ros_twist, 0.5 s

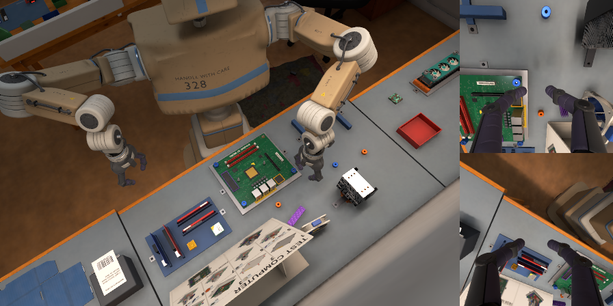R 309 -328 993, 0 0 -100, -71 70 0, 38, tips 0 -28 146, 0 27 147. L 439 211 895, 0 0 -100, 94 35 0, 31, tips 0 24 146, 0 -24 147. Base. Camera 798 -85 1866, -47 6 -88, 29 95 -8

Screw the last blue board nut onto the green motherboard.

right_twist: {linear: {x: 0.000, y: 0.000, z: 0.000}, angular: {x: 0.00, y: 0.00, z: 0.00}}
right_gripper: {position: 0.038}
right_thumb: {thumb_x: 0.000, thumb_y: 0.000, thumb_z: 0.000}
right_index: {index_x: 0.000, index_y: 0.000, index_z: 0.000}
left_twist: {linear: {x: 0.000, y: 0.000, z: 0.000}, angular: {x: 0.00, y: 0.00, z: 0.00}}
left_gripper: {position: 0.031}
left_thumb: {thumb_x: 0.000, thumb_y: 0.000, thumb_z: 0.000}
left_index: {index_x: 0.000, index_y: 0.000, index_z: 0.000}
cmd_vel: {linear: {x: -0.028, y: 0.070}, angular: {z: 0.216}}
